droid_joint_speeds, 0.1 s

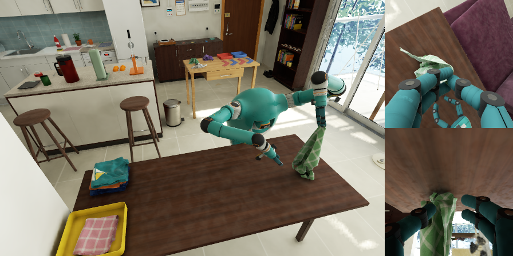R joints 116 80 -75 104 126 -57 -136, 535 -107 118, 5 65 -76, -100 3 -4, 34, tips 0 -26 145, 12 25 147, -12 25 146. L joints 154 53 -73 83 -84 103 30, 560 67 363, 48 0 -88, 72 -56 40, 0, tips 0 6 146, 12 -2 147, -12 -3 147. Torso joints 314. Base. Camera 1253 -731 959, -81 14 -58, 20 98 -5

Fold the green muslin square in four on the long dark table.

[-0.58, -0.08, 0.32, -0.24, 0.65, 0.24, -0.79, 0.73, 0.000, 0.000, 0.000, 0.000, 0.000, 0.000, 0.000, 0.000, 0.000, -0.02, -0.02, 0.03, -0.06, 0.02, 0.03, -0.58, 1.00, 0.000, 0.000, 0.000, 0.000, 0.000, 0.000, 0.000, 0.000, 0.000, 0.000, 0.000, 0.000, 0.00]
